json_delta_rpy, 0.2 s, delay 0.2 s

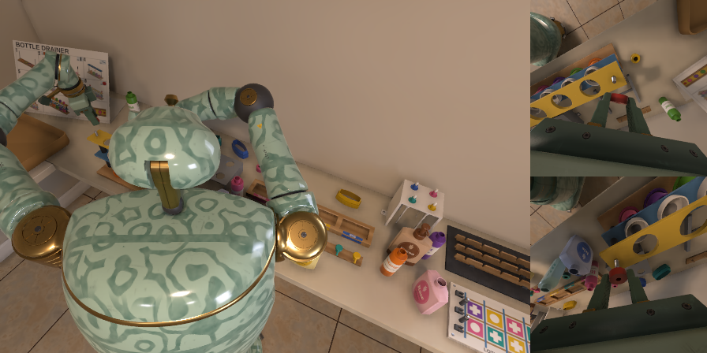R 414 69 216, 28 -27 -92, 70 71 1, 29. L 596 377 239, 18 -9 -98, 91 40 13, 29. Base. Camera -258 -113 902, 67 -9 -74, -5 -100 8

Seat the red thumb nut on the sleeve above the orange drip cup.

{"right": {"grip": 0.23}, "left": {"position": {"x": -3.7, "y": 2.6, "z": 3.8}, "rotation": {"roll": -11.5, "pitch": -3.7, "yaw": 1.5}, "grip": 0.23}}
